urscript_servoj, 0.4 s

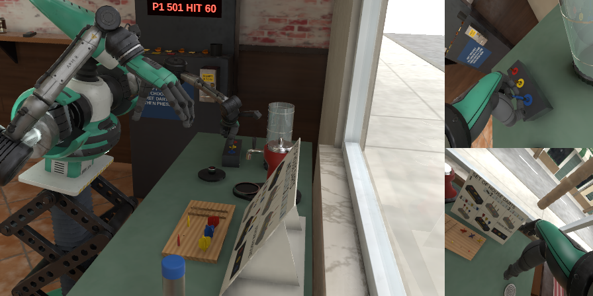R joints 111 79 -49 117 92 -105 36, 404 -327 406, 0 0 -100, 100 0 0, 96, tips 15 -12 123, 21 106 124, 4 106 125, -13 107 122, -28 104 102. L joints 112 65 -114 107 67 -105 130, 462 393 79, -10 0 -100, 3 -100 0, 5, tips 18 -32 106, 18 -62 108, 7 -43 74, -10 -40 66, -21 -39 60. Torso joints 199. Base. Camera 662 -1153 669, -14 92 -36, 99 16 2
servoj([1.9339, 1.3826, -0.8527, 2.0361, 1.6131, -1.8385, 0.6319]) # right
rq_move(0) # right
set_thumb([0.015, -0.012, 0.123]) # right
set_index([0.021, 0.106, 0.124]) # right
set_middle([0.004, 0.106, 0.125]) # right
set_ring([-0.013, 0.107, 0.122]) # right
set_little([-0.028, 0.104, 0.102]) # right
servoj([1.9595, 1.1381, -1.9824, 1.8717, 1.1712, -1.8377, 2.2729]) # left
rq_move(241) # left
set_thumb([0.018, -0.032, 0.106]) # left
set_index([0.018, -0.062, 0.108]) # left
set_middle([0.007, -0.043, 0.074]) # left
set_ring([-0.010, -0.040, 0.066]) # left
set_little([-0.021, -0.039, 0.060]) # left
set_torso([0.199])
set_base([0.000, 0.000, 0.0000])

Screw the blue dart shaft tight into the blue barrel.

servoj([1.9333, 1.3824, -0.8531, 2.0346, 1.6133, -1.8377, 0.6310]) # right
servoj([1.9550, 1.1237, -1.9777, 1.8538, 1.1869, -1.8532, 2.2829]) # left
rq_move(248) # left
set_thumb([0.017, -0.035, 0.106]) # left
set_index([0.018, -0.059, 0.108]) # left
set_middle([0.006, -0.043, 0.074]) # left
set_ring([-0.010, -0.040, 0.065]) # left
set_base([0.000, 0.000, -0.0001])
